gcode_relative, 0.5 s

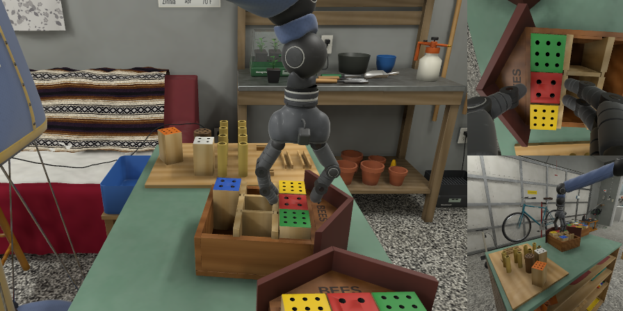R 847 -298 966, 0 -1 -100, -99 13 0, 61, tips 0 -42 176, 15 41 178, -15 41 178. Base. Camera 719 -958 1319, 1 92 -38, 100 -1 0

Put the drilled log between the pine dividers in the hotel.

G91 G1 X-12.5 Y25.3 Z36.6 A0.0 B0.0 C0.0 S61.4
